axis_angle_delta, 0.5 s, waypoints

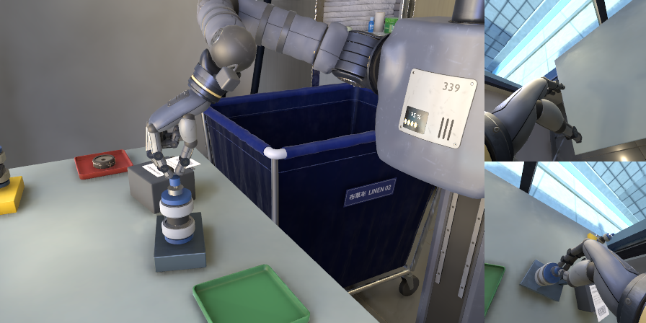R 524 -192 175, 1 -1 -100, 92 -40 1, 2, tips 15 39 124, 24 56 126, 7 55 126, -10 40 66, -22 39 60. L 465 362 229, 0 0 -100, -100 0 0, 96, tips 15 12 123, 21 -106 124, 4 -106 125, -13 -107 122, -28 -104 102. Base. Camera 764 430 465, -48 -79 -39, -85 52 -1

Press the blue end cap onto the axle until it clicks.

right position: -0.1 0.2 0.2; rotation: 0.51 0.85 0.13 0.5; gripper: 0.3; thumb: 0.0 -0.1 0.1; index: 0.0 0.0 0.0; middle: 0.0 0.1 0.0; ring: 0.0 0.0 0.0; little: 0.0 0.0 0.0
left position: 0.1 0.0 0.0
base: 0.0 0.0 0.0
